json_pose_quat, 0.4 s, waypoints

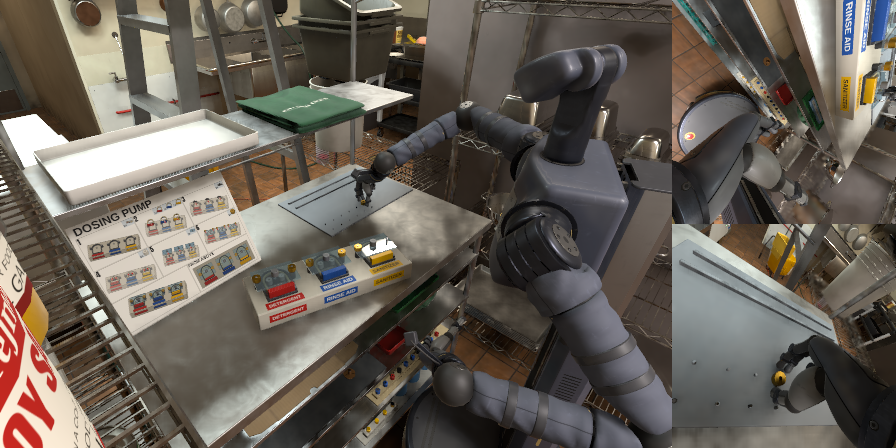R 595 -369 24, 0 0 -100, 76 -65 0, 30, tips 15 24 124, 24 69 126, 6 70 126, -10 40 66, -21 39 59. L 193 175 52, -13 -99 -5, -51 3 86, 96, tips 15 12 123, 21 -106 124, 4 -106 125, -13 -107 122, -28 -104 102. Base. Camera 169 838 771, 34 -76 -56, -92 -40 -1
{"right": {"position": [0.595, -0.369, 0.024], "rotation": [0.000, 0.908, 0.418, 0.000], "gripper": 0.030, "thumb": [0.015, 0.024, 0.124], "index": [0.024, 0.069, 0.126], "middle": [0.006, 0.070, 0.126], "ring": [-0.010, 0.040, 0.066], "little": [-0.021, 0.039, 0.059]}, "left": {"position": [0.193, 0.175, 0.052], "rotation": [0.675, 0.684, -0.239, 0.137], "gripper": 0.096, "thumb": [0.015, 0.012, 0.123], "index": [0.021, -0.106, 0.124], "middle": [0.004, -0.106, 0.125], "ring": [-0.013, -0.107, 0.122], "little": [-0.028, -0.104, 0.102]}, "base": [0.000, 0.000, 0.000]}

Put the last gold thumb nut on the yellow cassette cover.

{"right": {"gripper": 0.019, "thumb": [0.015, 0.029, 0.124], "index": [0.024, 0.062, 0.126], "middle": [0.006, 0.064, 0.126]}}
